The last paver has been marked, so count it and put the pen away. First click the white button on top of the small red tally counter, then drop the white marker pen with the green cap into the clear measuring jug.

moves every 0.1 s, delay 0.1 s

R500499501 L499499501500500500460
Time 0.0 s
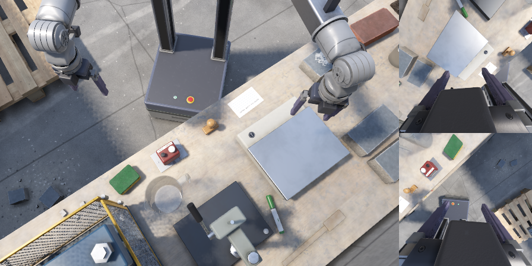C572 R419691345500600500402500519080e422628370 L574691324500600500402500519080e566628348

L493499499497499499460
L483498496492498498460
L470496493486498496500
L459493490482497495500
L452490490480496495460
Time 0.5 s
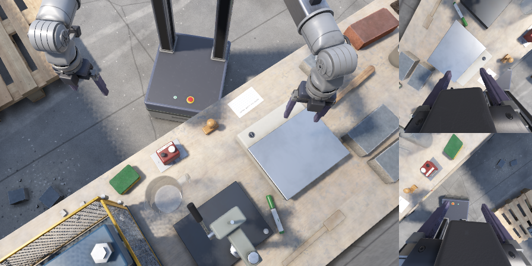C572 R419691345500600500402500519080e422628370 L564690321505599484401507515062e554628356

R499499500 L449487490480496497460
L448485491480496498460
L448484492482496499460
L447484494484497499466
L447484495486497500500
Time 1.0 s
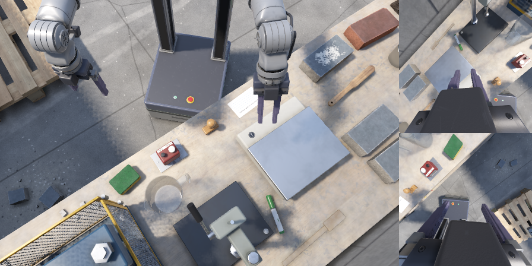C572 R419691345500600500402500519080e422628370 L538683317511588454401515505017e529628371

L447484496486497501500
L447484497487498502500
L448485498488498503500
L447485498489498503500
L447485499489499503500
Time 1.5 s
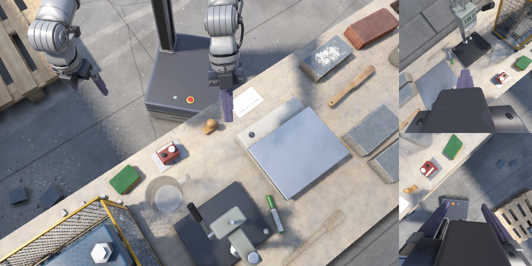C572 R419691345500600500402500519080e422628370 L511676315511577437401512497000e508628380

L446485499490499504500
L447485500490499504500
L446485500491499504500
L450486501491499504500
L455487501492500504500
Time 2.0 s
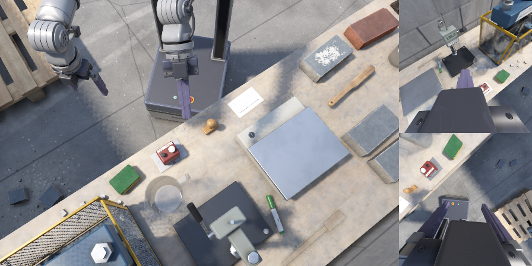C572 R419691345500600500402500519080e422628370 L484669315508566425400505494000e488628386

L464489501494500504500
L472491500495500503500
L483494500
L492497500
hold
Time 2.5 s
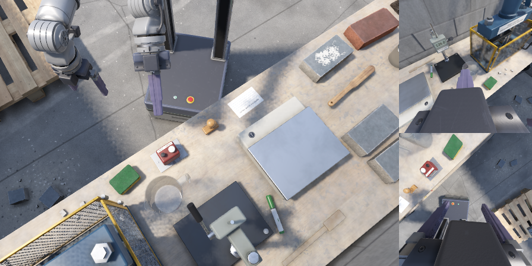C572 R419691345500600500402500519080e422628370 L472666316506560420400500493000e479628388

hold
L501499501
R500500501 L501500501
R500503501e500504500 L500503501e500504500
R500507501e500508500 L500507500e500508500
R500512500e500513500 L500512500e500513500
R500517500e500517500 L501516500e500517500
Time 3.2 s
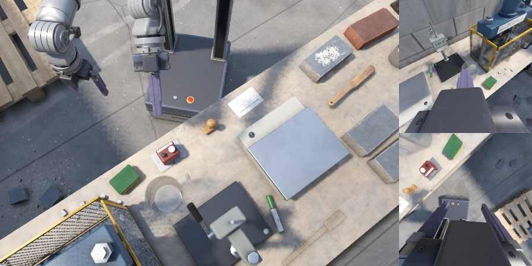C572 R419693345500600500402500519080e422631370 L472668316506560421400500493000e479631388

R500521500e500521500 L500520501e500521501
R501524501e500523500 L500523501e500523500
R501527501e500524500 L500527501e500524498
R500529500e500524500 L501529500e500524497
R500529500e500524500 L500528500499500500500e500524498
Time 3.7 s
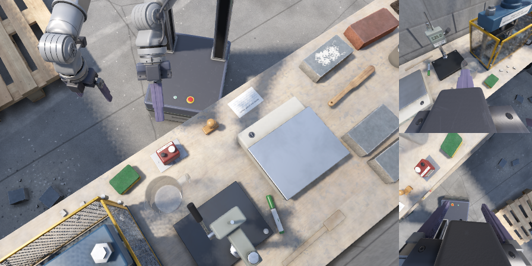C572 R419704345500600500402500519080e422643370 L472680316506561421400500493000e479643388

R500529500e500524500 L500526500e500524499
R500530501e500523500 L500526501e500523499
R500530501e500524500 L500526501e500524499
R500530500e500524500 L500526500e500524499
R501529500e500524500 L500526500e500524499
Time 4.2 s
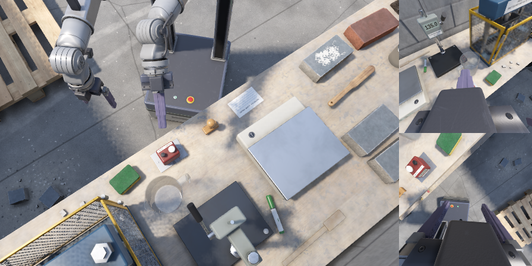C572 R419717345500600500402500519080e422655370 L472693316506562421400500493000e479655387

R501530500e500524500 L500526500e500524499
R500529501e500524500 L500526501e500524500
R500529500e500523500 L500526501e500523500
R500530500e500524500 L500527501e500524499
R500530500e500524500 L501527500e500524499
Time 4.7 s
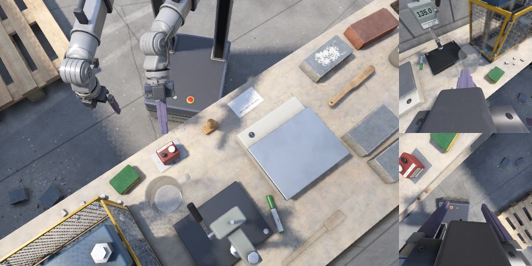C572 R419729345500600500402500519080e422667370 L472705316505562421400500493000e479667387

R500530501e500524501 L501526500e500524499
R500530501e500524501 L500526500e500524500
R500530501e500524500 L500526501e500524500
R500529500e500523500 L500525501e500523500
R500530500e500524500 L500526501e500524500
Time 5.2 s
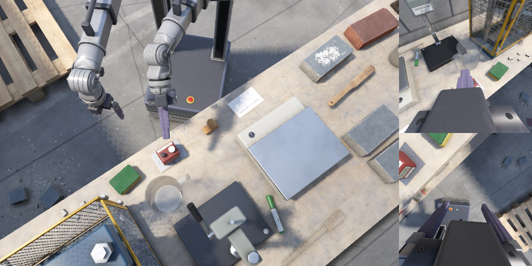C572 R419741345500600500402500519080e422680370 L472717316505562421400500493000e479680388

R501529500e500524500 L500525500e500524499
R501529500e500524500 L500525500e500524499
R500529500e500524500 L500526500e500524499
R500530501e500524500 L500527500e500524499
R500529501e500524501 L500526500e500524499
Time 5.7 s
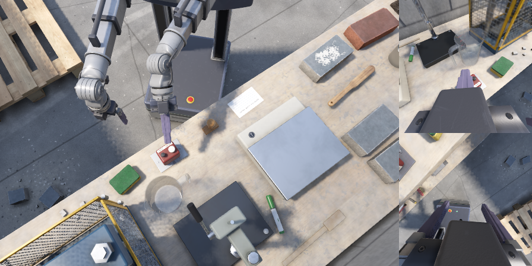C572 R419754345500600500402500519080e422693370 L472730316505562421400500493000e479693387

R500529500e500524500 L501525501e500524500
R500528500e500523500 L501524501e500523501
R500525500e500524500 L500522501e500524501
R500520501e500521500 L500518500e500521502
R500514500e500515500 L500513500e500515501
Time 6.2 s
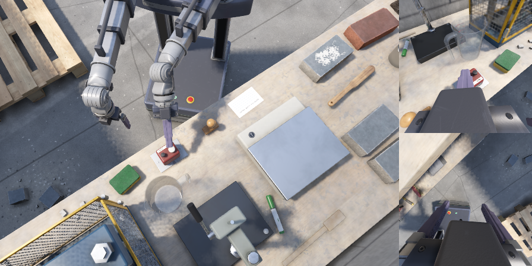C572 R419766345500600500402500519080e422705370 L472742316505561421400500493000e479705388

R500508500e500509500 L500507500e500509500
hold
hold
hold
L501500501501500500500
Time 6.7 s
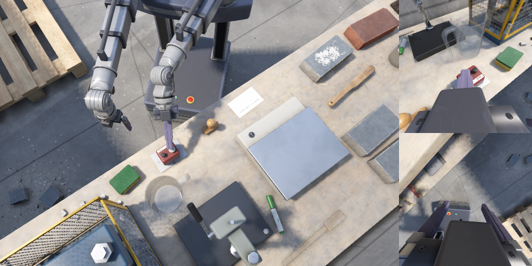C572 R418770345500600500402500519080e422707370 L472745316506560420400500493000e479707388

R501499501 L501503500502500501500
L502504500503500501500
L501505500503500501500
R500499500 L500505500504500500500
L500505500504500500500
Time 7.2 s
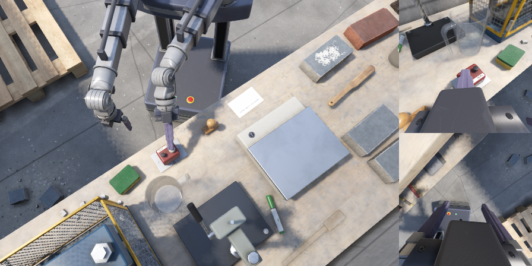C572 R419770345500600500402500519080e422707370 L472747316505564423400500493000e480707386

L500505500504500500500
L500504501
L500503501502500500500
L500503501502500500500
L500503500502500500500
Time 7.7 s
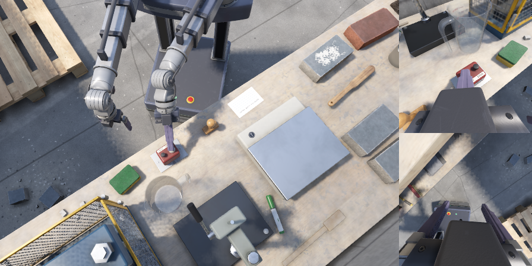C572 R419770345500600500402500519080e422707370 L472749315505567426400500493000e479707385

L500499500500500500500
hold
hold
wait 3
L500494500497500500500
L502488500493499500534
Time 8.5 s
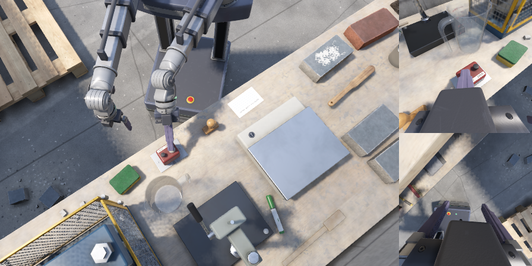C572 R419770345500600500402500519080e422707370 L472749315505567426400500493000e479707385

L510484497491496500500
L521485492492493500500
L536491485495488501500
L548497480499485502500
L553502477501483503500
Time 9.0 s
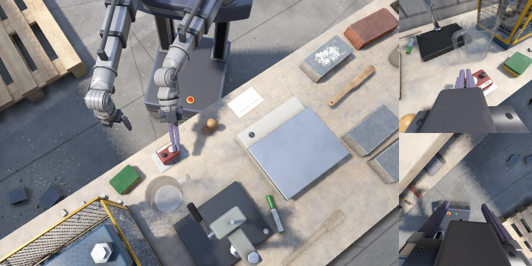C572 R419770345500600500402500519080e422707370 L482743311514558420402498481012e484707383

L553503475501483503500
L550502473501484503500
L549502471501485503500
L547503470501487503500
L546503468501489503500
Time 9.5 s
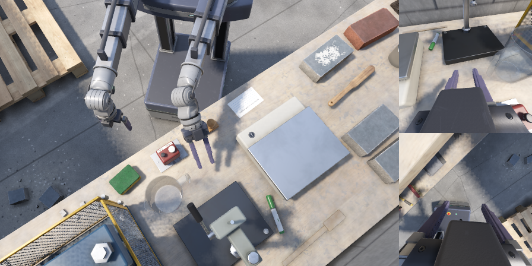C572 R419770345500600500402500519080e422707370 L508745297532561427411493455034e495707365

L545503468501492502500
L544503468502494502500
L545503469502495501500
L545503469503496501500
L545504470503497501500
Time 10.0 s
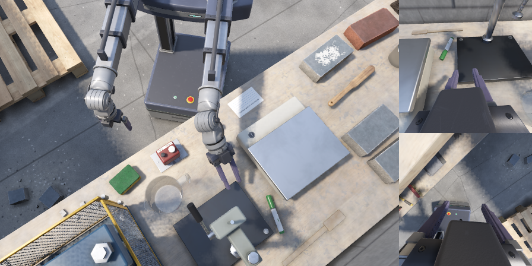C572 R419770345500600500402500519080e422707370 L531748281538564434417492444034e511707345

L545506470504498501500
L545508472506499501500
L545511473508499502500
L539512476509500502500
L535512479509500502500
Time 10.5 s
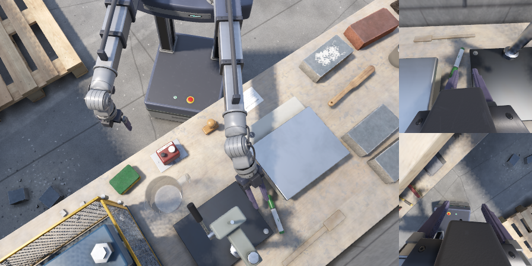C572 R419770345500600500402500519080e422707370 L553752266538572442419496441034e530707325

L526510485508500502500
L519507490506500502500
L510503496
hold
L500499501500500500500
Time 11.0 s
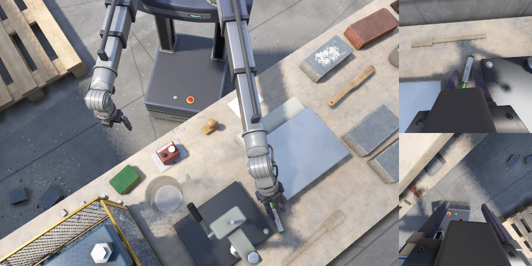C572 R419770345500600500402500519080e422707370 L564757260536579450419500442034e538707316

hold
hold
L499499501500500500500
hold
R500504501e500505500 L499504501e499505500
R500512501e500513500 L500511500e500513500
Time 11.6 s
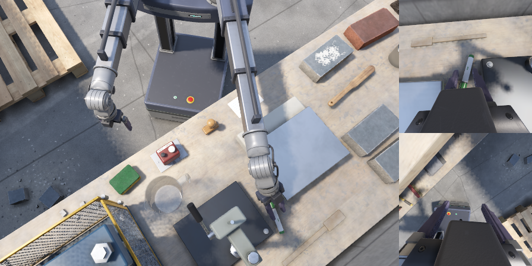C572 R419770345500600500402500519080e422707370 L564757260536579450419500442034e539707316

R500519500e500520500 L500519500e500520500
R500520500e500521500 L500520500e500521500
R500516500e500517500 L500515501e500517500
R500507501 L500506501
hold
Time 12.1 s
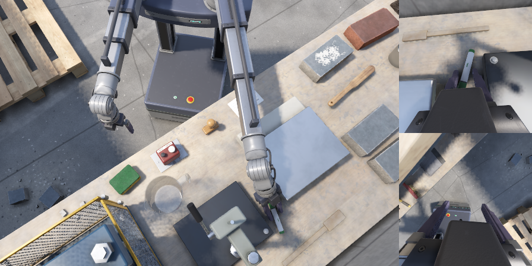C572 R419779345500600500402500519080e422716370 L564765260536579450419500442034e539716316

hold
hold
L500499501500500500466
hold
hold
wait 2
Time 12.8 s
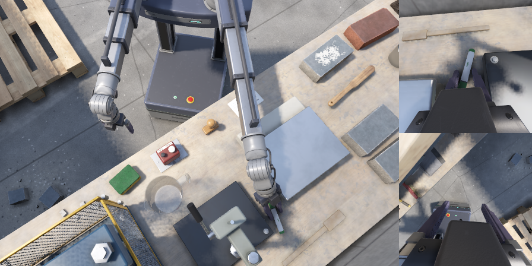C572 R419778345500600500402500519080e422715370 L564765260536579450419500442023e539715316

hold
hold
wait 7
L499498501
R499495501e500496500 L499494501e499496500
R499487501e500489500 L499487501e499489500
